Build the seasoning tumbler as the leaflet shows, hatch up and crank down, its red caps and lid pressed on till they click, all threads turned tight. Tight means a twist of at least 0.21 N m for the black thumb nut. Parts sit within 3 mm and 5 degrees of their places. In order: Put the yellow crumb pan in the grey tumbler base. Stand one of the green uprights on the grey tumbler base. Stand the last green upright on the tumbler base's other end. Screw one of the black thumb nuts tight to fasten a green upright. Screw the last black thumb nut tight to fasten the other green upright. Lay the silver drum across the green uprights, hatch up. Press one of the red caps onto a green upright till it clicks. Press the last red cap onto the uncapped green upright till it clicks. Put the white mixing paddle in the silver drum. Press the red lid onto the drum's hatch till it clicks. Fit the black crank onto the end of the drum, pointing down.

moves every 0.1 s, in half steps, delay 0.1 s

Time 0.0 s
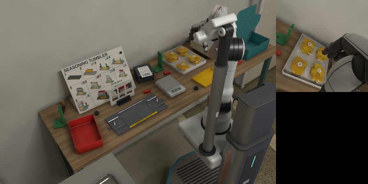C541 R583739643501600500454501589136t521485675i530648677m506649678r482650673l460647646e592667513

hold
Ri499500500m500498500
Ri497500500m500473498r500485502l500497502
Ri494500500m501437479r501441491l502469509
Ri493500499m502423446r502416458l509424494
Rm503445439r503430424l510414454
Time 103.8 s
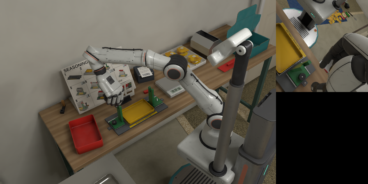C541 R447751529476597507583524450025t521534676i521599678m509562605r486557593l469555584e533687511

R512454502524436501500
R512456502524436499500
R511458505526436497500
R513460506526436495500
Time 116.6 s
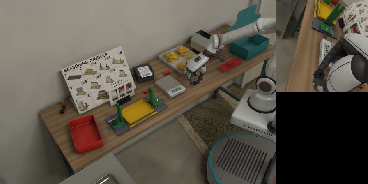C541 R571781598500600500403500477011t522544676i522588677m510564589r486561580l469559572e674667555

R436478472500530500500
R440488473500530500500
R444494475500528502500
R451496478502524502500
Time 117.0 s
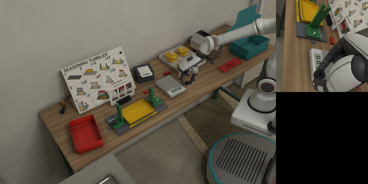C541 R559778593502600499400502497011t522544676i522588677m510564589r486561580l469559572e674667556

R457498479502522502500
R459498479501522504500
R463498480500522502500
R463496480500520502500
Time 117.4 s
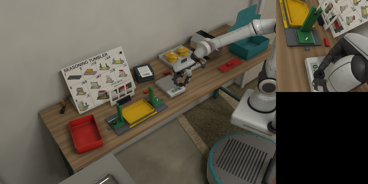C541 R548778589501600500401501516011t522544676i522588677m510564589r486561580l469559572e669667558

R464496482500518502500
R465498482500520500500
R461496481500522500500
R459496479502522502500
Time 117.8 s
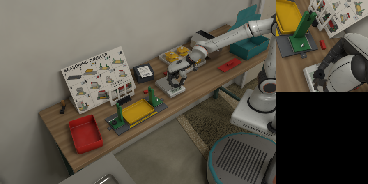C541 R540777586501600499405501531011t522544676i522588677m510564589r486561580l469559572e664667559

R453494478502524502500
R442490473500530502500
R425486467500536502500
R419492466502536500500
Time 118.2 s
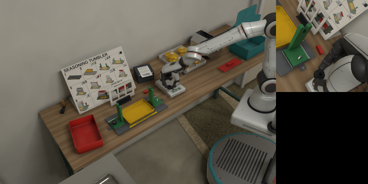C541 R529775582500600500412500548011t522544676i522588677m510564589r486561580l469559572e657668559

R421506466502534500500
R438524472500528502500
R464540482500520502500
R487542492500512502500
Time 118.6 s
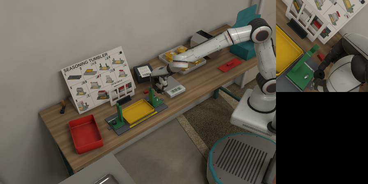C541 R513778576500600500426500568011t522544676i522588677m510564589r486561580l469559572e639673557

R495536495
R499522496502502502500
R502510498
R502502498500500500500
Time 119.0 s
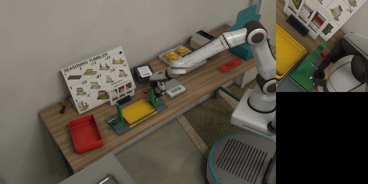C541 R512784575500600501429499571011t522544676i522588677m510564589r486561580l469559572e634675556

hold
hold
hold
R499502496
R497504492
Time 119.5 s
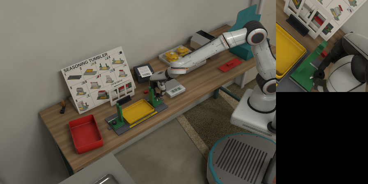C541 R512784575500600500429500571011t522544676i522588677m510564589r486561580l469559572e633675557

R495508491
R495508491
R497508492
R499508496
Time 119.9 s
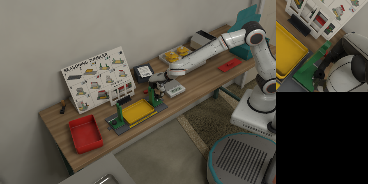C541 R511786574500600500429500571011t522544676i522588677m510564589r486561580l469559572e632676556

R502510498
R502510498
R499510496
R499512496
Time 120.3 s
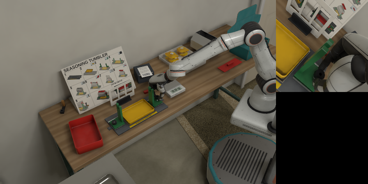C541 R511788574500600500429500571011t522544676i522588677m510564589r486561580l469559572e631676556

R500512498
R502510498
R502508498
hold
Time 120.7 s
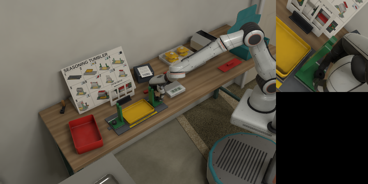C541 R511790574500600500429500571011t521544676i522588677m510564589r486561580l469559572e630677556

hold
Rt501507498i501493498
Rt500502500i500498500
Rt500499500i500501500
Rt500499500i500501500
Rt500498500i500501500
Rt500499500i500501500
R499500496
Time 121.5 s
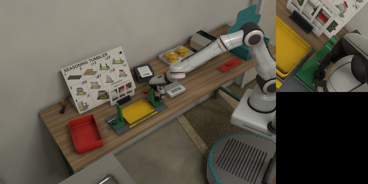C541 R511790574500600500429500571014t521542676i522591678m510564589r486561580l469559572e630677556

R493502491495500505500
R492504485489502511500
R506502481489502511500t500499500m500500503r500499502l500499502
R520500483491500509500i500501500m500501505r500497504
R524500499m499501505r500496504l500499502
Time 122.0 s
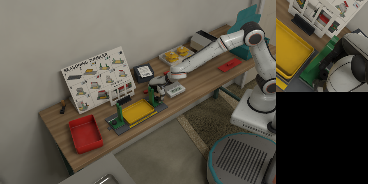C541 R510791571494600494430500571015t521542676i521593678m510564590r486560580l469559573e632676556

R526502515498500502500t500499500m500500503r500498504l501499502
R530502516i500492498m500499502l501500502
R526502515i500490498m500499502r500501502l501500502
R493502523i500488498m500499502r500501502l500500502
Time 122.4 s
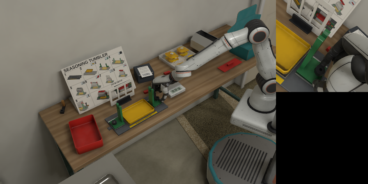C541 R515791574491599492429499571020t521541676i521599679m510564595r486557585l469558576e638673558

R463500529i501489498m500499502
R463502509i500497499m500499502r500500502l500499502
R476502487i500503500m499499505r500500503l500500502
R477500479t504505500i500504501m499500503l501500502
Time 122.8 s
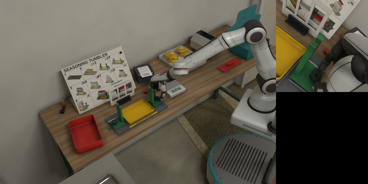C541 R510791577492599491429501571019t518535677i522589677m510562597r486558588l469557578e632676559

R479500478t505507500m500500503r500500502l501500502
R506500469t506509499m500500501
R534500465t504510499i499500500l500499501
R536498485t501503499m500500501r500500501l500499501
